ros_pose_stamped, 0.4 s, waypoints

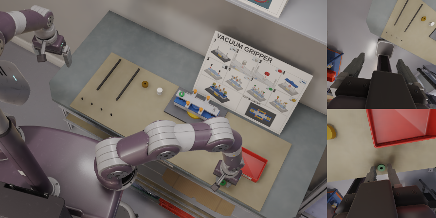R 233 -552 31, 0 0 -100, -25 -97 0, 34. L 396 141 370, 0 0 -100, 0 -100 0, 94. Base. Camera -349 -407 1627, 46 9 -88, 25 -97 3
right_pose: {position: {x: 0.2334, y: -0.5517, z: 0.0306}, orientation: {x: 0.992, y: -0.127, z: 0.000, w: 0.001}}
right_gripper: {position: 0.0341}
left_pose: {position: {x: 0.3964, y: 0.1411, z: 0.3699}, orientation: {x: 1.000, y: 0.000, z: 0.002, w: 0.001}}
left_gripper: {position: 0.0940}
base: {forward: 0.0000, left: 0.0000, turn_left: 0.000}

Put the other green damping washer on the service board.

right_pose: {position: {x: 0.2445, y: -0.5427, z: 0.1183}, orientation: {x: 0.992, y: -0.127, z: -0.003, w: -0.001}}
left_pose: {position: {x: 0.3963, y: 0.1425, z: 0.3699}, orientation: {x: 1.000, y: 0.000, z: -0.001, w: 0.000}}
base: {forward: 0.0003, left: -0.0002, turn_left: 0.000}
